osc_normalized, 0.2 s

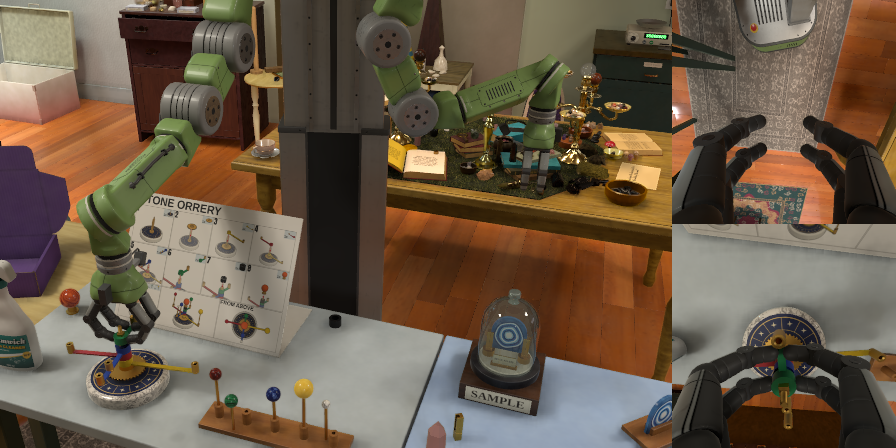R 559 -328 93, 0 0 -100, 15 99 0, 4, tips 18 -13 130, 18 7 130, -18 18 130, -18 -19 130. L 23 480 195, 0 0 -100, -98 18 0, 40, tips 18 28 147, 18 -28 147, -18 -28 147, -18 28 146. Base. Camera 1533 123 847, -88 -6 -46, -7 100 0

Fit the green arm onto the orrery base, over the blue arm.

[0.000, -0.001, -0.038, 0.000, 0.000, 0.000, 1.00, 0.000, 0.000, 0.000, 0.000, 0.000, 0.000, 0.000, 0.000, 0.000, 0.000, 0.000, 0.000, 0.000, 0.000, 0.000, 0.000, 0.000, 0.000, 0.36, 0.000, 0.000, 0.000, 0.000, 0.000, 0.000, 0.000, 0.000, 0.000, 0.000, 0.000, 0.000, 0.000, 0.000, 0.000]
